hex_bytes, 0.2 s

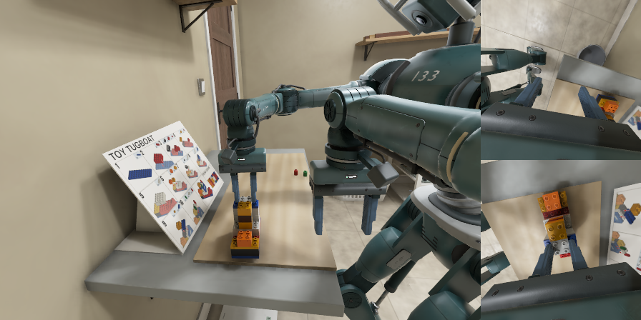R -8 283 542, 0 100 -1, -100 0 10, 31. L 163 264 368, 0 100 -1, -100 0 10, 72. Base. Camera 401, -2 32 95, 100 7 0

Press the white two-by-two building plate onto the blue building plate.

80A8027DD800800800D2880080080080080080058D800800800
